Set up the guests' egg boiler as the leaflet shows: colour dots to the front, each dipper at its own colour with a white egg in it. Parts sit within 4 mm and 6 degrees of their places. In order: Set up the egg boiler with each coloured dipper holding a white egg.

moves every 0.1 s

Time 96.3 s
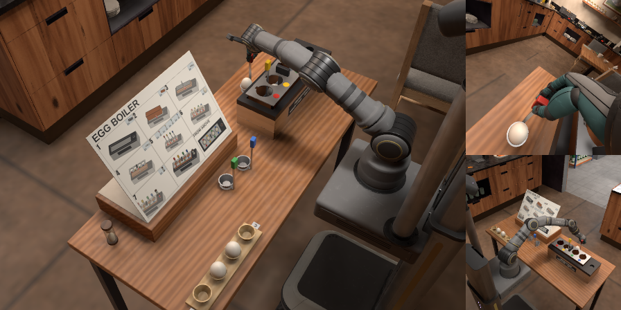C550 R518757576475596515551500586010t512528604i517550605m504551605e559695480

R501443499499494501500
R502433497499486500500
R502430495499478500500t503514495
R502432493499470500500
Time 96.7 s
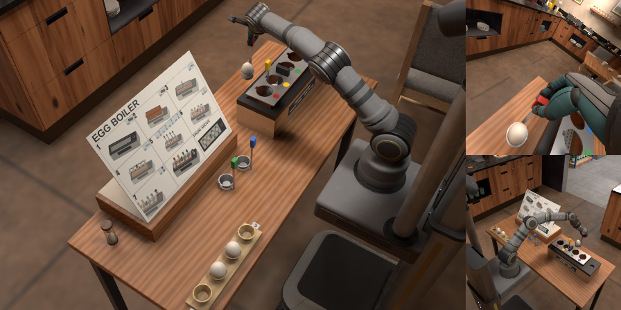C550 R518737575473596511540501592010t512528604i517549605m504551605e565686479

R503437490499465501500
R504440487499463501500
R504443482499462501500
R503446475499462500500
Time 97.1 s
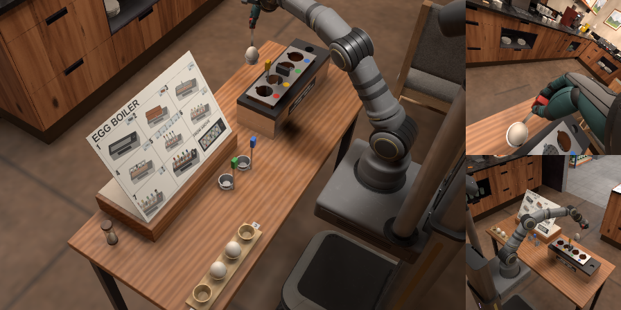C550 R519717571471596498501502600010t513528604i517550605m504551605e577676479

R504455466499462500500
R505466457499462500500
R506481450498462500500
R506494446498461500500
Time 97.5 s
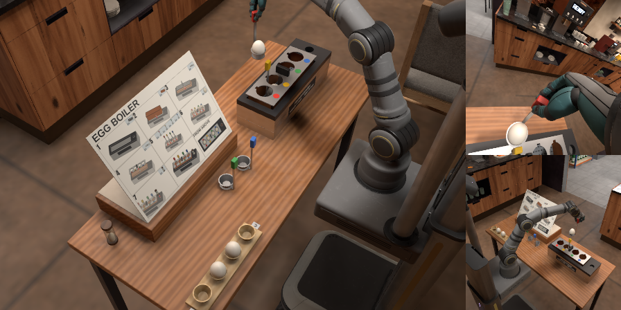C550 R520704557474596486458502591010t513528604i517550605m504551605e587670476

R505510448498462499500
R504524454498463500500
R503536464498468499500
R502542476498476500500
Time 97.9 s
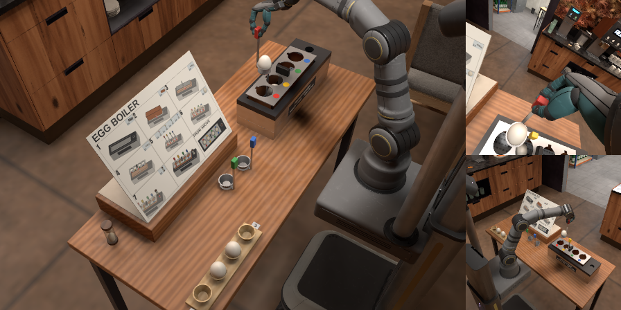C550 R522709541483596476425504566010t513528604i517550605m504551605e594666472

R501540486499486499500
R501533493499493500500
R501522497
hold
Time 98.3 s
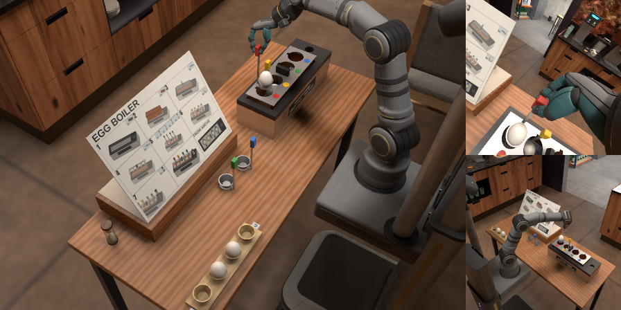C550 R522721537487595473417504555010t513528604i517550605m504551605e594666473

hold
hold
hold
R499501500500501500500
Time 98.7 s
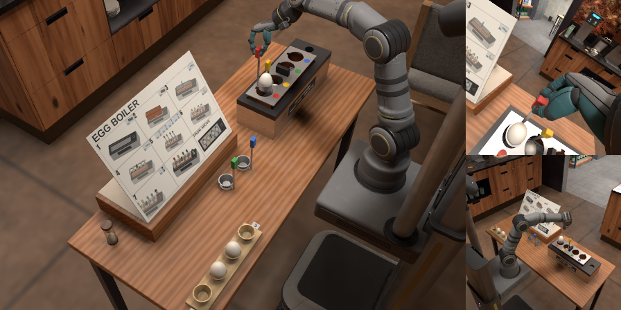C550 R522722537487595473417504555010t513528604i517550605m504551605e594666473

R498503500500502500500
R498506500
R499509500
R500510500
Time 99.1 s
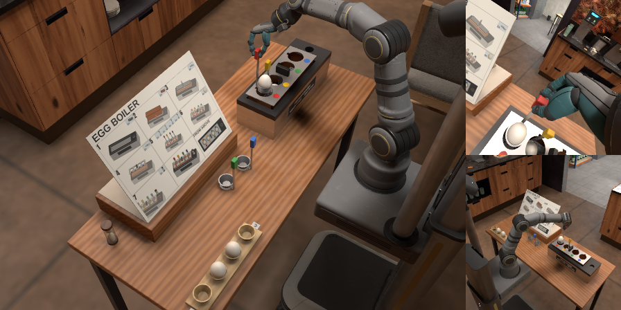C550 R522724537486595473418504557010t513528604i517550605m504551605e594666473

R500510501t503514495i500490496m499496498
hold
hold
hold
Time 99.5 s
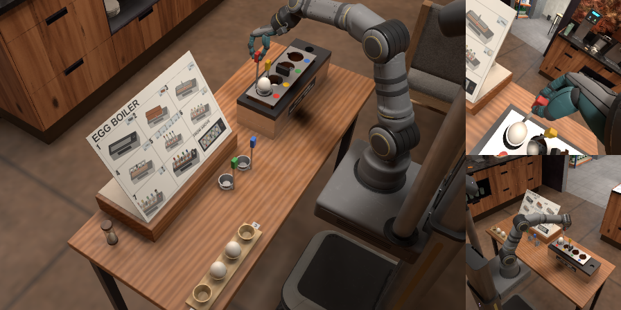C550 R522727537486595473418504557010t513528604i518549605m503550605e594667473

R501500500
hold
hold
R500507501500501499500t503514496m501497499
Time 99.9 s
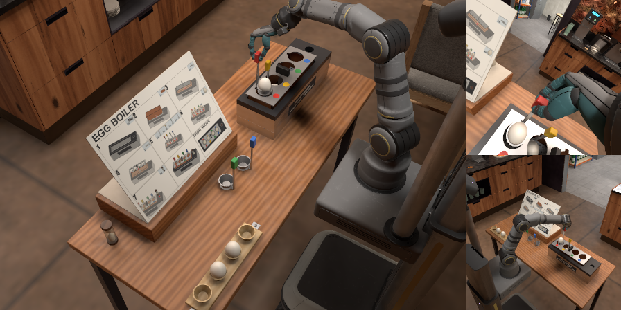C550 R522727537486595473418504557010t513528604i518549605m503550604e594666473

R500516501
R500528501499501499500
R500535501
R500539501
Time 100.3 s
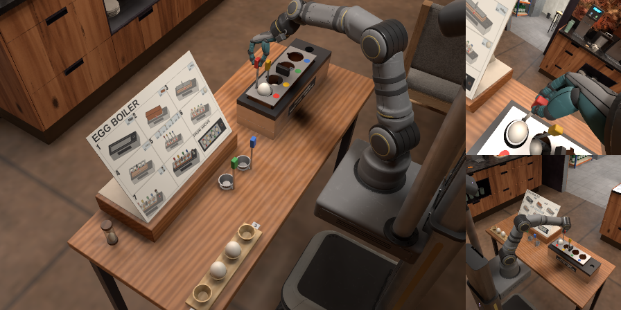C550 R522734537487595472418505558010t513527605i518549605m504550605e593667475

R500538501
R500531501
R501522501
R501512500
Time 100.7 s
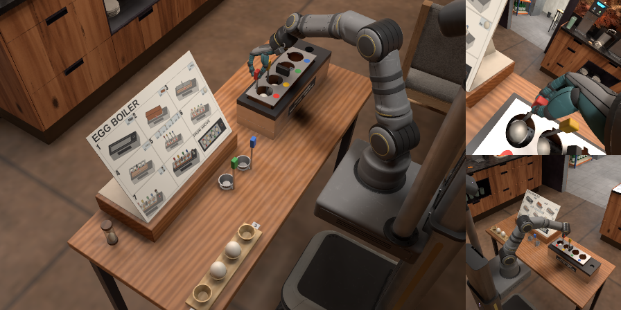C550 R522745538487595472418505558010t513527605i518549605m504550605e591669478

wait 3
R500500501
hold
hold
R500500500
hold
hold
R500500501
hold
hold
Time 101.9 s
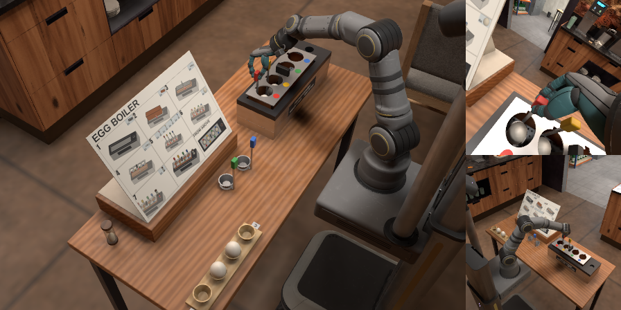C550 R522746538487595472418505558010t514528605i518549605m504550605e591670479

R500499500
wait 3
R500501500t501508498i500495499m500499500
R500503500t500501500i500499500m500499500
Rt500499500i500501500m500501500
Rt500498500i500501500m500502500
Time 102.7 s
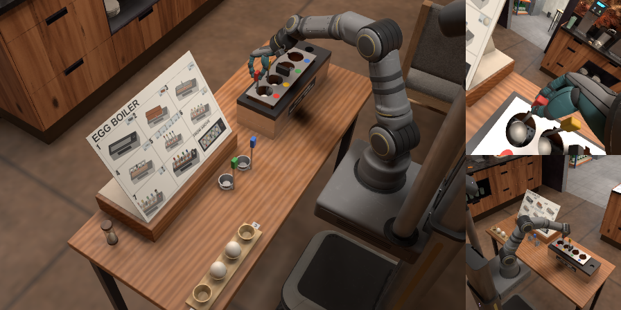C550 R522746538487595472418505558012t513526605i518550606m504551605e591669479

Rt500498500i500502500m500503500
Rt500498500i500503500m500503500
Rt500494500i500507500m500507500
R500498500t500495499m500505500
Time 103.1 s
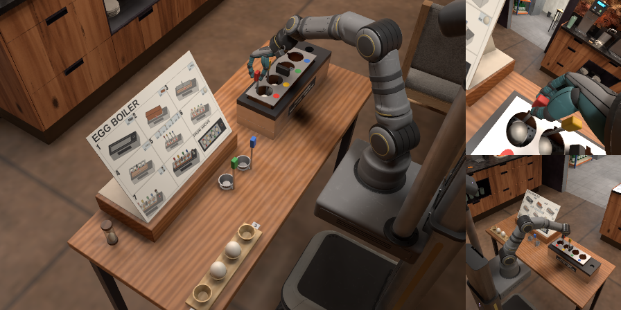C550 R522747538487595472418505558019t513523605i518554606m504555605e591670479

R500491500
R499482498
R497472489500497500500i499501500
R494467476501493500500t500498500i499503499m500502500
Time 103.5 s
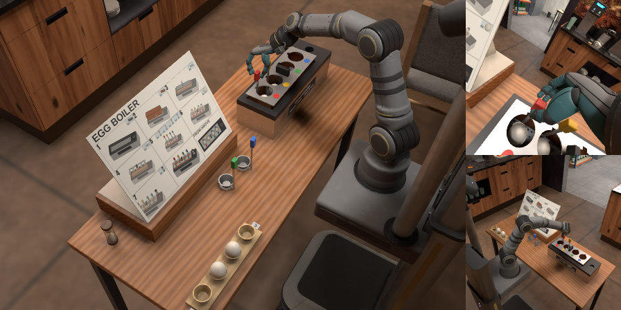C550 R522742537487595472418505557026t513520604i518558606m504558605e592668477

R489474456501485500500t500493500i500508499m500508500
R485485439502478499500t500487500i500513500m500513500
R481498427502473499500t500488500i500512500m500512500
R480505424502472499500
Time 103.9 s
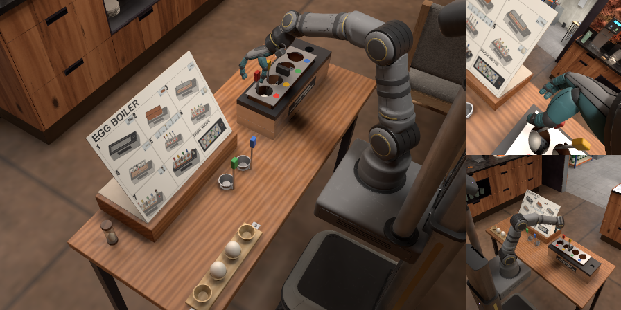C550 R517736519493596473408505539048t513510604i518570605m504570605e594665469

R479509423502472500500
R480511423502472500500
R480513423502472501500
R481514423502472501500
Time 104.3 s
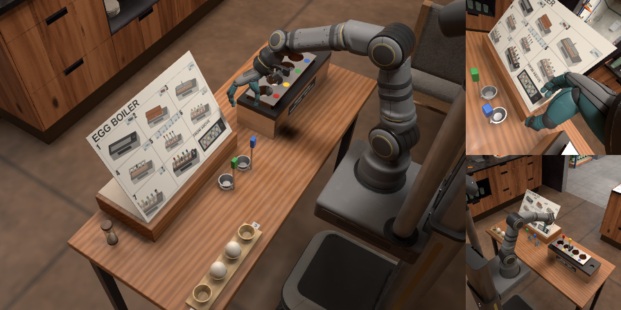C550 R510739494502597475400504508054t513506604i518573605m504572605e594664464

R481514423502472501500
R482514423502472501500
R483515423501473501500
R484515423501473501500
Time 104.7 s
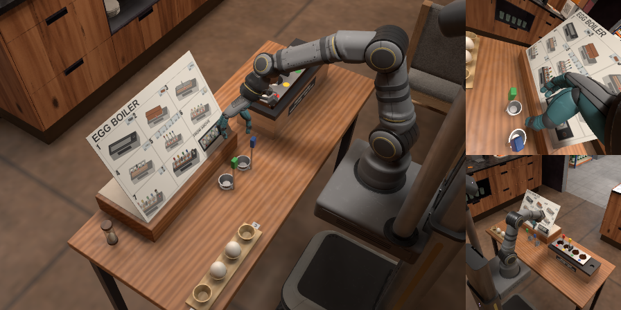C550 R504744468509597479403504476054t513506604i518573605m504573605e590664463

R486515423501473502500
R487515422501473502500
R489515422501473502500
R490515422501474502500
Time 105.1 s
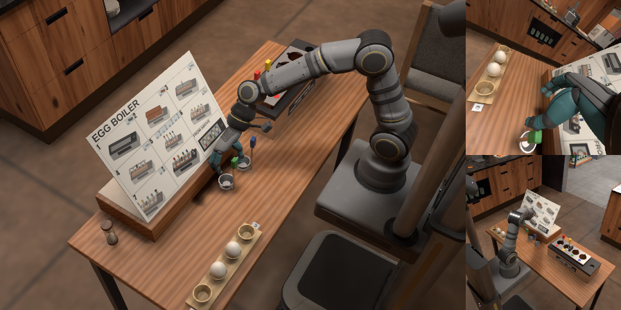C550 R499750442513598484415503447054t513506604i518573605m504573605e582667462

R491515422501473503500
R492516422501473503500
R492517422500473503500
R493519423500473503500
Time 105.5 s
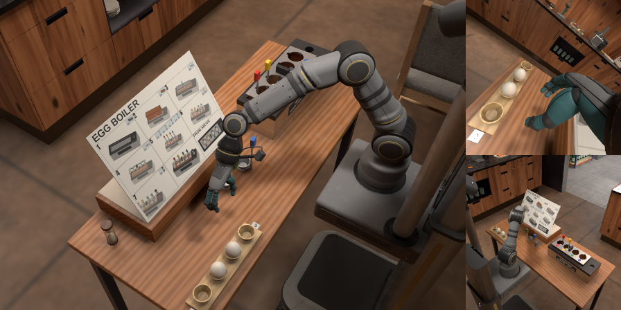C550 R495755416515598490436502424054t513506604i518573605m504573605e571673460

R493520425500473503500
R493522429500474503500
R493523438500479502500
R494523450499485502500
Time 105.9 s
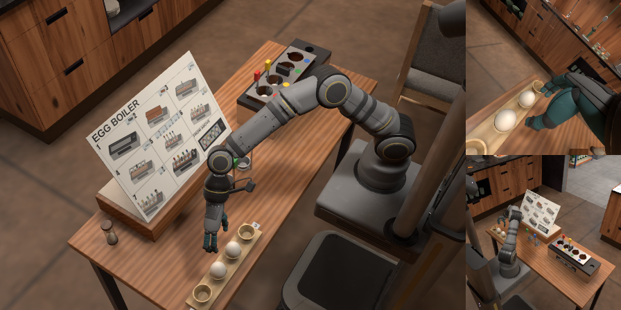C550 R492762392515599495461501408054t513506604i518573605m504573605e558685451

R496520467499491501500
R498517482499496501500
R499511493
R500506498
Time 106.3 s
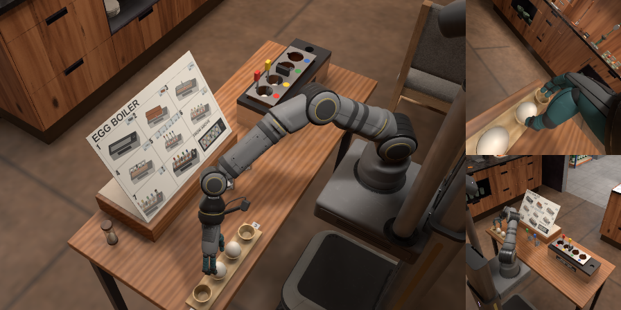C550 R491769383514599496469501405054t513506604i518573605m504573605e553692447

hold
hold
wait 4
R500498501
hold
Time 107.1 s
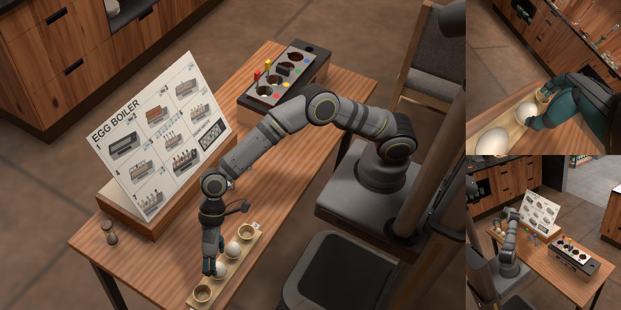C550 R491769383514599496468500405054t513506604i518573605m504573605e553692447

hold
hold
R501506501500500501500
R501513501
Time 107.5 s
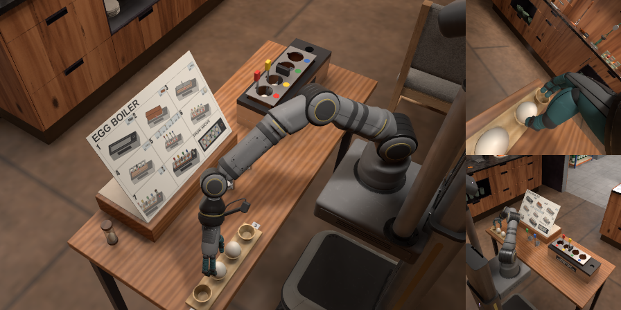C550 R491770383513599496468500405054t513506604i518573605m504573605e553692447

R502522501
R501526501t500504500i500496500m500497500
R501524501t500506500i500494500m500495500
R500519501t500506500m500495500
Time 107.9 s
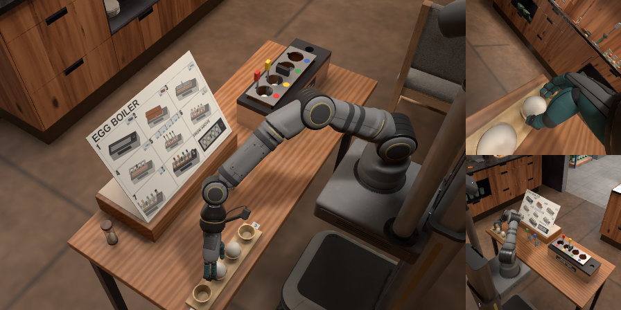C550 R491778383513599496468500405047t513510604i518569605m504569605e551696447

Rt500505500i500495500m500495500
R501505501t500504500i500495500m500495500
Rt499504500i500495500m500495500
Rt499504500i500495500m500495500
Rt500501500i500499500m500499500
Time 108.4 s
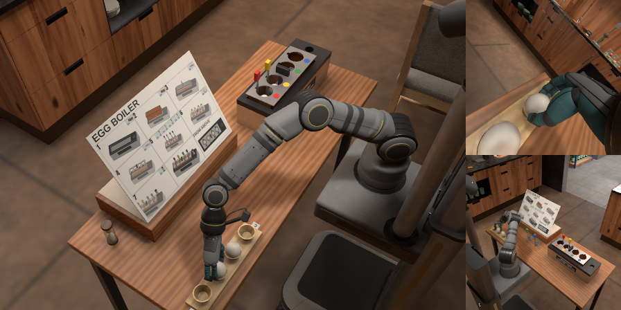C550 R491780383513599496468500405037t513515604i518564605m503564605e550697447

Rt501506499i500497499m500499499
Rt501512498i500494499m500497499
Rt501513498i500492499m500496499
Rt501513498i500491499m500494499
Rt501513498
Ri499491499
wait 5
R500492501
R500483501
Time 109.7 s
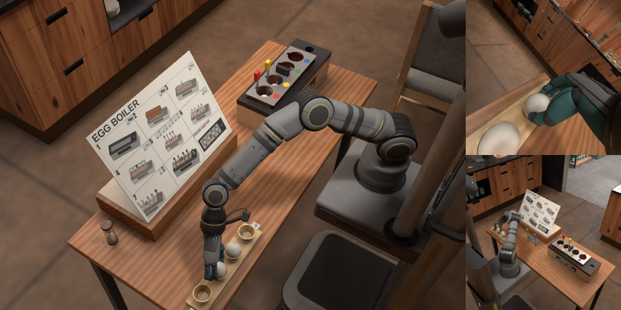C550 R491779383513599496468500405036t513515604i517563605m503563605e550697447

R501466502
R502454504
R502443510500502500500
R504440519500504500500
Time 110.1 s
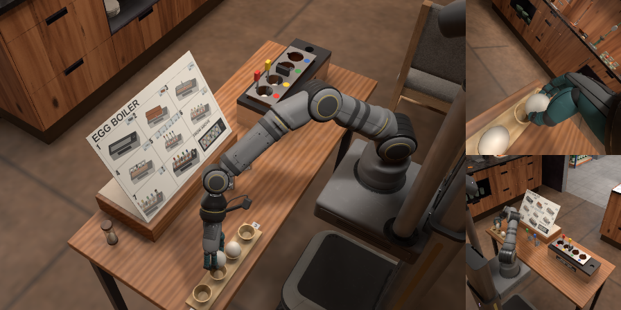C550 R492764385513599496467500405036t513515604i517563605m503563605e554690448

R506448535500507500500
R509461550500508500500
R511475562500509500500e532469525
R512483567500509500500e533473523
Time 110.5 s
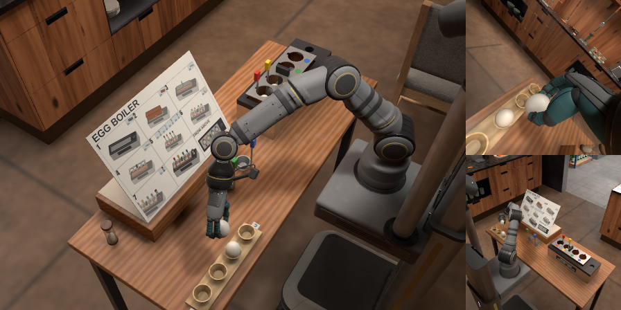C550 R495751401512599494459500409036t513515604i517563605m503563605e564678455

R512486569500510500500
R512487570500510500500
R512487570500510499500
R513487570500509499500
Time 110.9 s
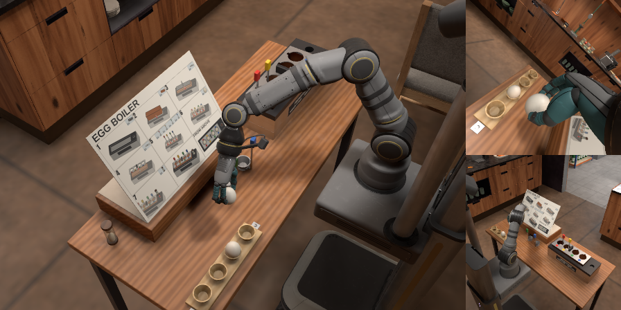C550 R499747423511599493448499414036t513515604i517563605m503563605e575671461

R512488569500509499500
R512488570500509500500
R512488569500510500500
R512487569500510500500
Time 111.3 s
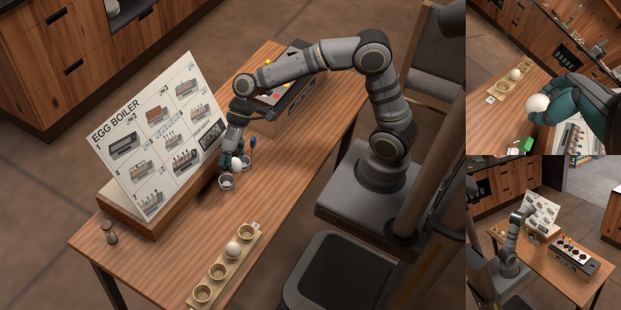C550 R503743446510599491439499421036t513515604i517563605m503563605e583667464

R512487569500510500500
R512489569500509500500
R512496567500509500500
R511508562500509499500
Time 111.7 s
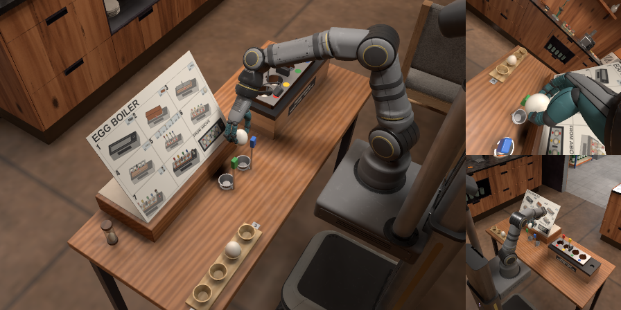C550 R508740468508599490431498428036t513515604i517563605m503563605e588666467

R509528548500509499500
R506547534501507500500
R503561519501505500500
R502565512
